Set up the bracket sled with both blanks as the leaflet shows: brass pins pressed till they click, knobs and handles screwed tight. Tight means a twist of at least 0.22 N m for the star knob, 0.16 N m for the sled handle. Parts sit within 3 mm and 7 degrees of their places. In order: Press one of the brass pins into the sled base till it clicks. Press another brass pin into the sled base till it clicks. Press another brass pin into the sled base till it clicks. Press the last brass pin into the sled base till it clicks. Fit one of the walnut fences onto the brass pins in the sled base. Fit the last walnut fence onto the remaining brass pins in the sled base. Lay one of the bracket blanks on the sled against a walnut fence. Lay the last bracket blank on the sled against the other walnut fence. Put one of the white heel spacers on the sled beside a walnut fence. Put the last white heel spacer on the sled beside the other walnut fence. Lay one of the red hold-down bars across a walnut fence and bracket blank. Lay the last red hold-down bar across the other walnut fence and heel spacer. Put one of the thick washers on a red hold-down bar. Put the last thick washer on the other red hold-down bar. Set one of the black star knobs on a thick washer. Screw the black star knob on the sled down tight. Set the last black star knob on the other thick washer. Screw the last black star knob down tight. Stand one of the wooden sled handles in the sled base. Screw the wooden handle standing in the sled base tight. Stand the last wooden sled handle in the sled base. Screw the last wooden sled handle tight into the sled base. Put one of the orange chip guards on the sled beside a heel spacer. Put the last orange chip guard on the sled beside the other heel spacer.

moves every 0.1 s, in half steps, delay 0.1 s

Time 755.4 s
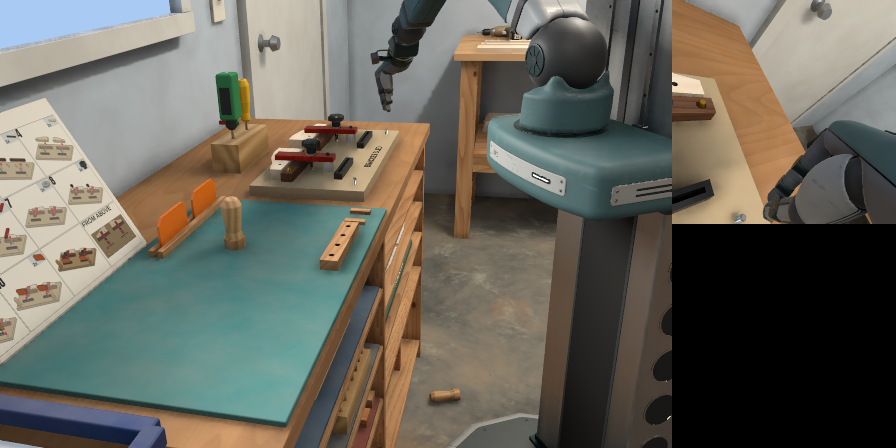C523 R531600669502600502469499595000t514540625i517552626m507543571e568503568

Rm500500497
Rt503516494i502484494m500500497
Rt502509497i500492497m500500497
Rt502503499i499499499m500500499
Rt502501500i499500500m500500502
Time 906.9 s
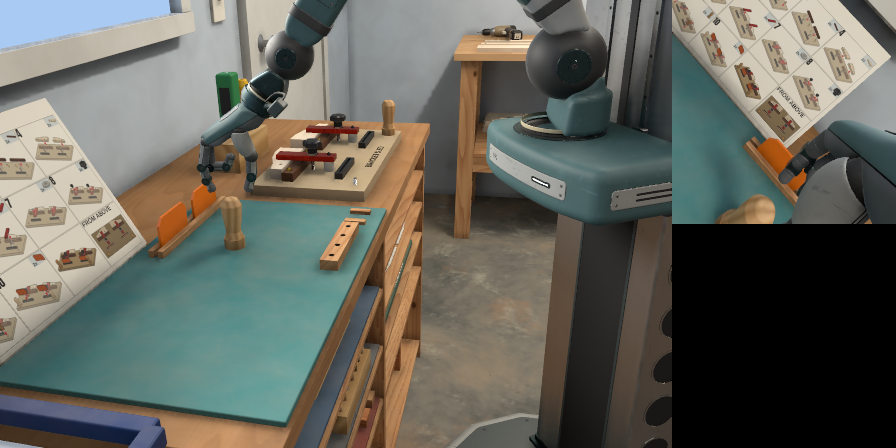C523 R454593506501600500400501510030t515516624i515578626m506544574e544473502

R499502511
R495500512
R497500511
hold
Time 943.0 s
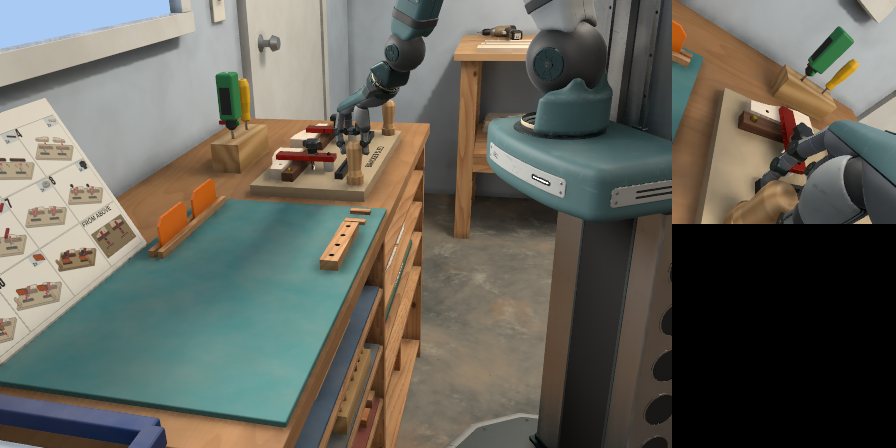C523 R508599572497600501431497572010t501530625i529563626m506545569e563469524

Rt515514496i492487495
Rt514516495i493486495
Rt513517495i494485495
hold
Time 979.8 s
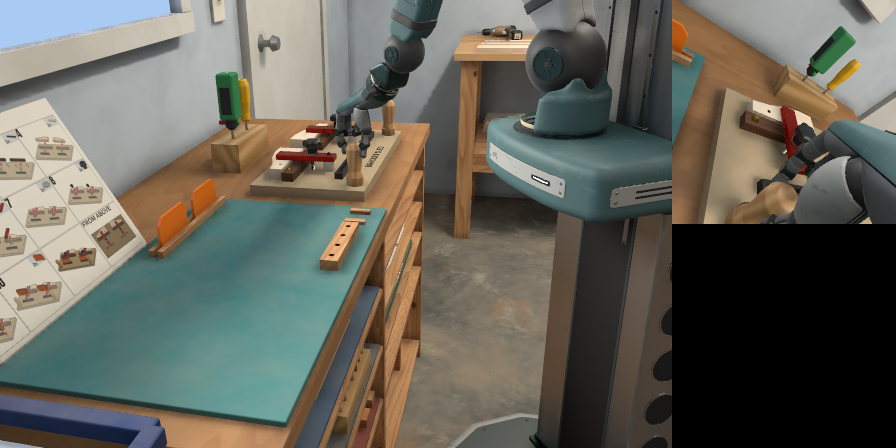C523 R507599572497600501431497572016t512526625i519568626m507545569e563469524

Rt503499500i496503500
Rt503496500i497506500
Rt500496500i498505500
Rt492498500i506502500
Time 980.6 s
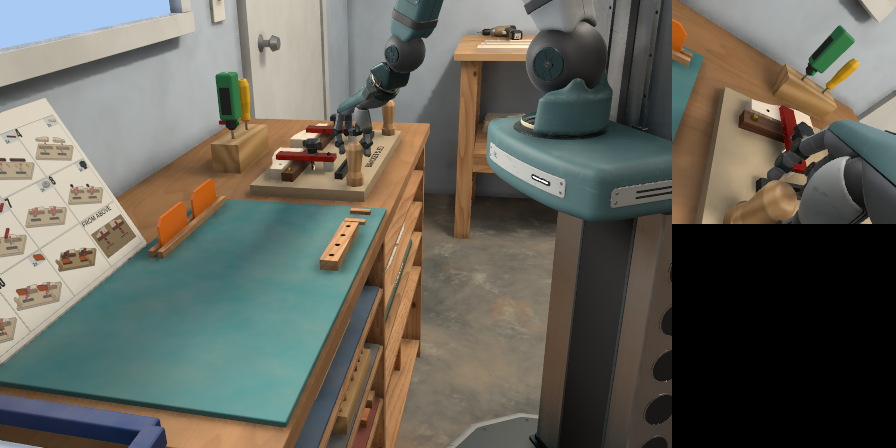C523 R508599572497600501431497572016t499526625i530569626m507545569e563469524

Rt508515499i495486497
Rt513517499i491484495
Rt515511500i492488496
Rt515510500i492488496
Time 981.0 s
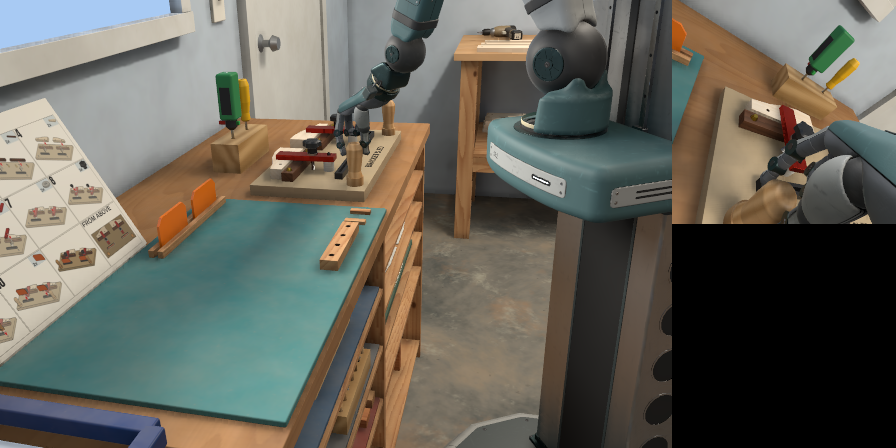C523 R508599572497600501431497572005t497533624i532562626m507545569e563469524

Rt516510499i492488496
Rt515512497i491488495
Rt515513496i491488495
Rt515515495i491488494
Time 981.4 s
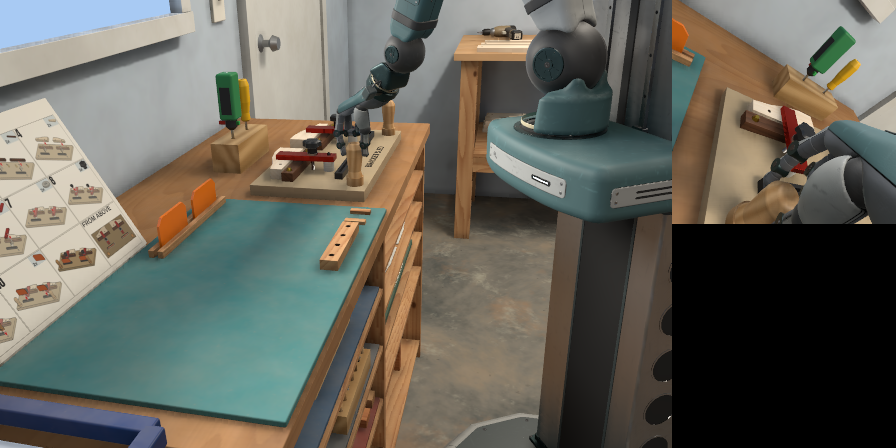C523 R507599572497600501431497572010t503529625i527563626m507545569e563469524

Rt516516495i492487495
Rt515517495i493487495
Rt511517495
Rt500511496i498490497
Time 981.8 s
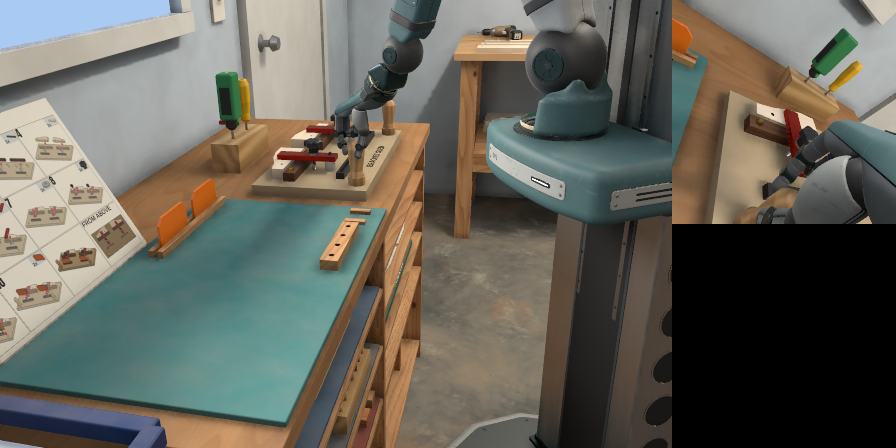C523 R506599571498600502431497572004t519534624i517560624m507545569e562469524

R520500519498500501500t496495500i498505501
Rt495484503i497515503
Rt496483503i498517503
Rt495487502
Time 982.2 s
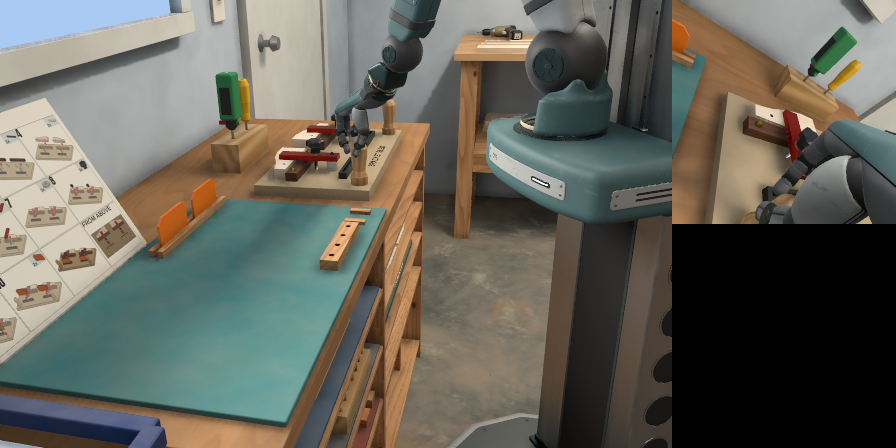C523 R507599571498600501431498572010t520530624i515566625m507545569e563469524

hold
Ri501501500
R512500505t498500500
Rt500501500i500499500m500500501
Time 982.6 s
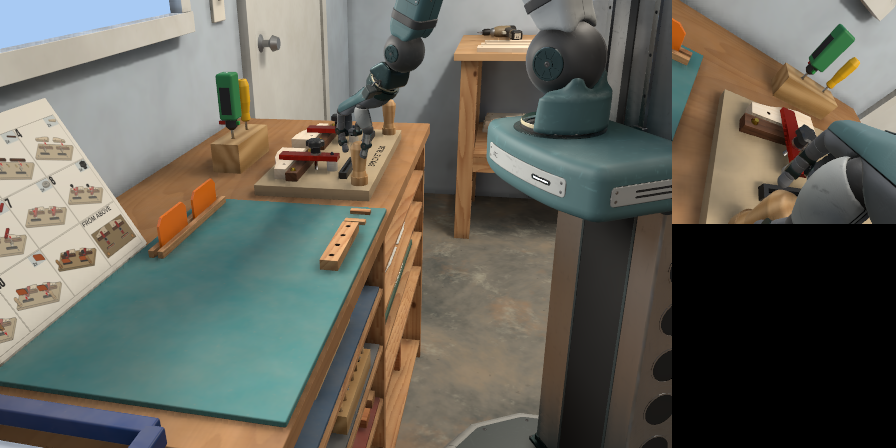C523 R508599573498600501431498572024t516520625i514574626m507545569e563469524

Rt499500500m500499504
R510500507i500499500m500499505
Rt499495500i500504500m500500502
Rt500494500i501505500m499500502
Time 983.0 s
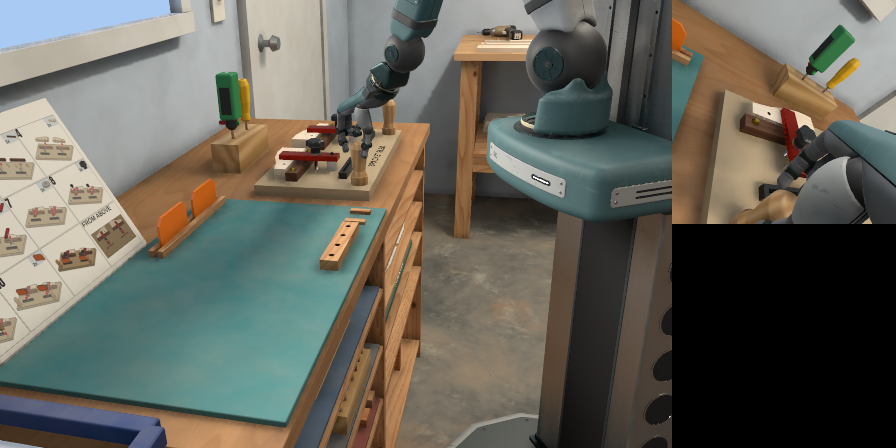C523 R508599573498600501431498572023t515520625i515573626m507544573e563469524

hold
hold
Rt500499500m500500501
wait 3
R519502507499500498500
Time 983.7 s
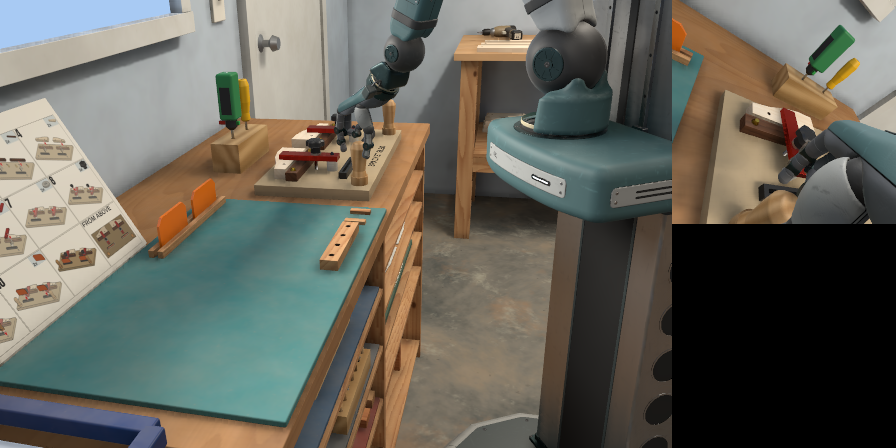C523 R508599573498600501431498572031t515515625i516578626m506544574e563469524

R526502511497502497500
R522500511497502497500
hold
hold
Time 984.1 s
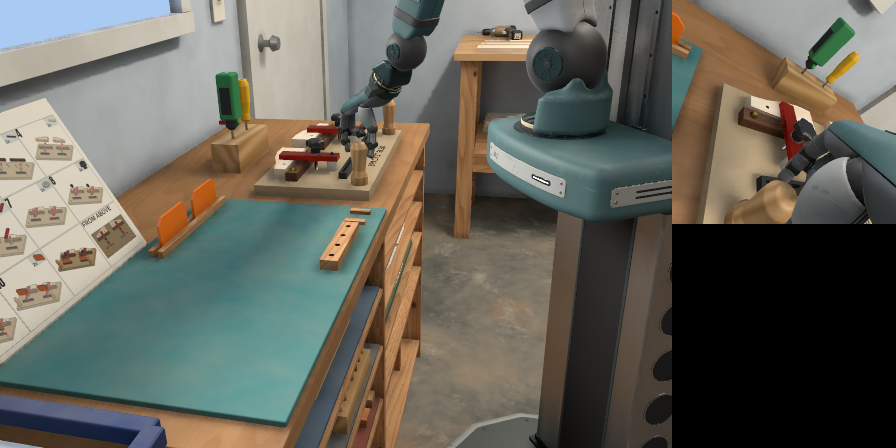C523 R510599573500600500432500573031t515515625i516578626m506544574e564469524

hold
R510500506505490496500t500502500i499499500
R509502504509482493500
R507502504509482493500
R507500504507486494500
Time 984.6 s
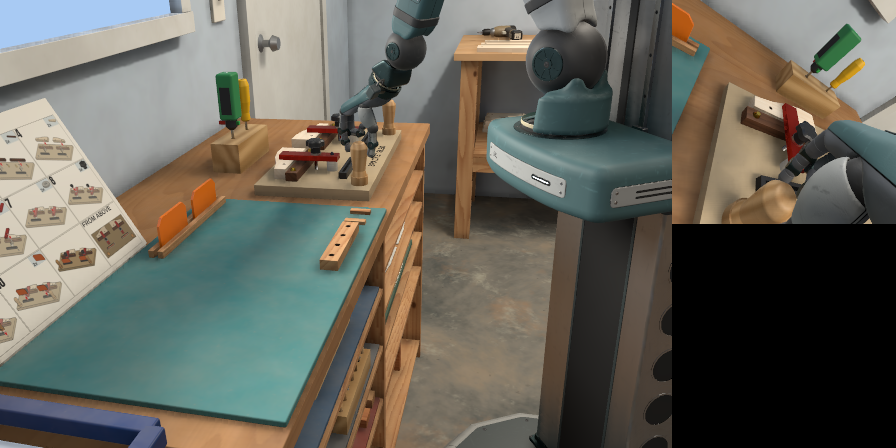C523 R510599573503600503427500568030t515516625i515578626m506544574e564469524

R509500504503492497500
hold
hold
Rt500505500i500493500
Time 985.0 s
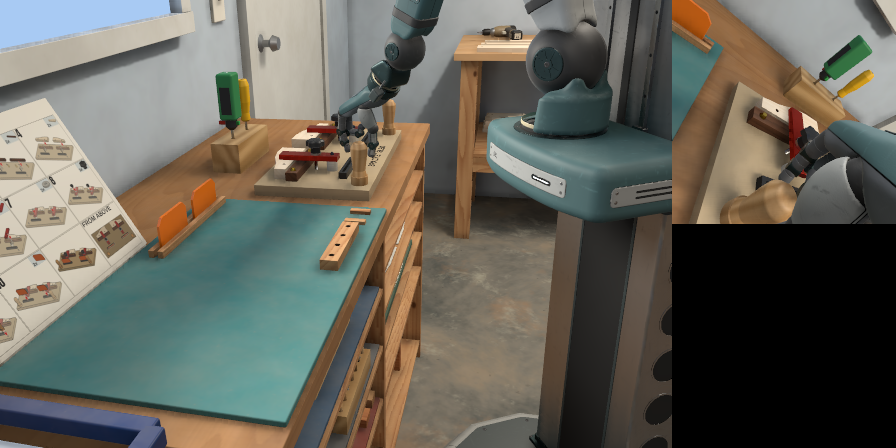C523 R510599573506600507423500564029t515516625i515578626m506544574e564469524

hold
Rt500505500i500493500
Rt500505500i500493500
Rt500505500i500497500
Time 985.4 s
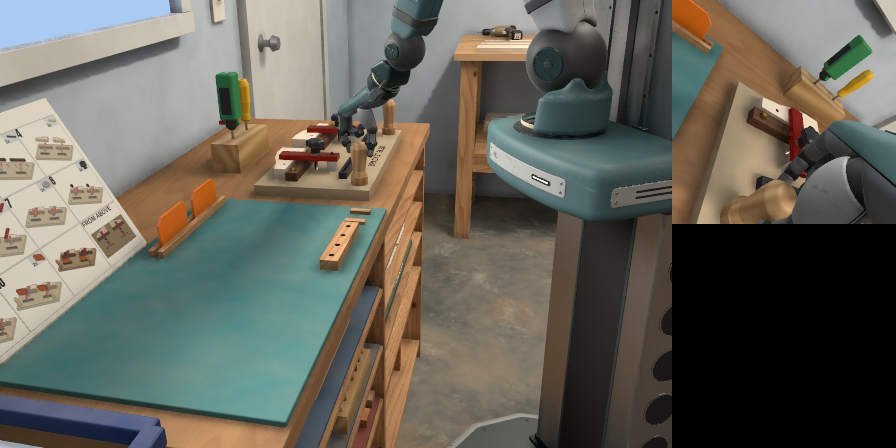C523 R510599573506600507423500564022t515521625i515572626m506544574e564469524

Rt500505499i500498499
Rt500502499i501495499
Rt501511497i502484496m500500498
Rt501521494i503474492m500500497
Rt503529490i505468488m500500497
Rt502528491m500500497
Rm500500497
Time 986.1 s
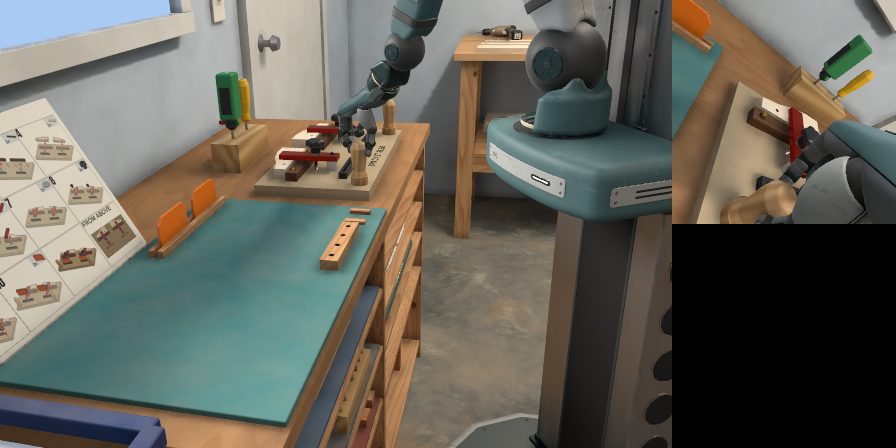C523 R510600573506600507423500564016t516525624i514569625m506544572e563469524

Rm500500497
Rm500500497
R507498504501500502500
R510498506497508505500m500500497
R510500506492516508500
